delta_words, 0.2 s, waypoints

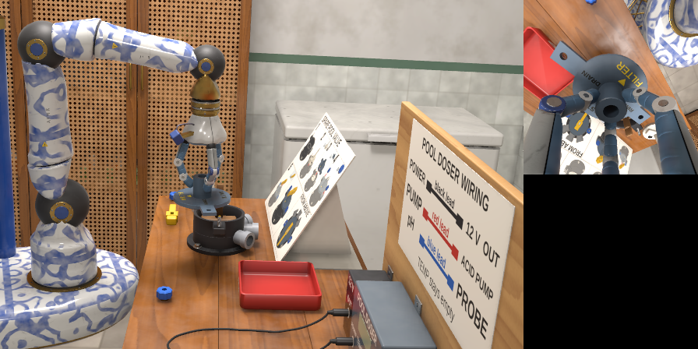R -99 473 1438, 0 100 2, -44 -2 90, 33, tips 0 -25 146, 22 13 147, -21 11 146. Camera 1507, 2 30 95, 100 -6 0

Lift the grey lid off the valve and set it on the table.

R left 8 down 36 near 36 ccw 3 close 15t500511495i483491492m517491492
